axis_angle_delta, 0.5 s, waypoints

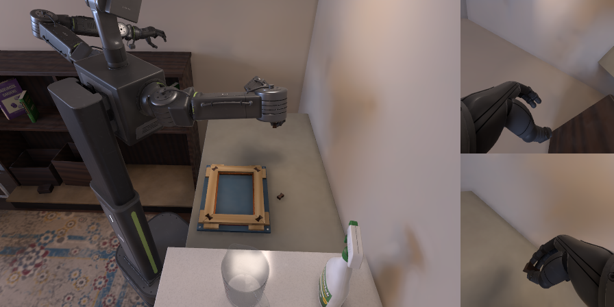R 518 -347 190, 0 0 -100, 62 -79 0, 8, tips 13 27 104, 20 48 105, 5 48 105, -9 36 47, -18 35 43. L 484 365 380, 63 1 -78, -69 47 -55, 45, tips 12 -10 104, 20 -68 105, 5 -68 105, -9 -33 56, -18 -33 50. Base. Camera -333 -852 881, 55 50 -66, 67 -75 -1

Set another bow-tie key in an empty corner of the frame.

right position: 0.9 0.8 -0.1; rotation: -0.72 0.69 0.00 0.5; gripper: 0.0; thumb: 0.1 1.1 -0.3; index: -0.1 -0.5 -0.2; middle: -0.1 -0.5 -0.2; ring: 0.0 -0.1 0.1; little: 0.0 0.0 0.0
left position: 0.9 1.2 -0.5; rotation: -0.88 0.30 0.37 0.8; thumb: 0.0 0.0 0.0; index: 0.0 0.0 0.0; middle: 0.0 0.0 0.0; ring: 0.0 0.0 0.0; little: 0.0 0.0 0.0
base: 0.0 1.8 -10.5
